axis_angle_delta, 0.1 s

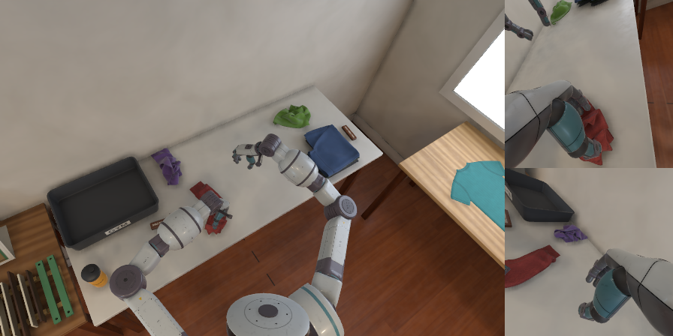R 870 -381 169, 0 0 -100, 90 43 0, 50, tips 21 23 153, 29 94 155, 6 93 154. L 709 -138 45, -18 27 -95, -54 78 32, 74, tips 21 -12 153, 30 -106 154, 6 -106 154. Base. Camera 142 183 1546, 41 -36 -84, -55 -83 8

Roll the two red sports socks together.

right position: 0.0 0.0 0.0; gripper: 5.0; thumb: 0.0 0.0 0.0; index: 0.0 -0.1 0.0; middle: 0.0 0.0 0.0
left position: 0.3 -0.3 0.1; rotation: -0.85 -0.52 0.00 6.0; gripper: 7.1; thumb: 0.0 0.0 0.0; index: 0.0 0.3 0.0; middle: 0.0 0.3 0.0
base: 0.0 0.0 0.0
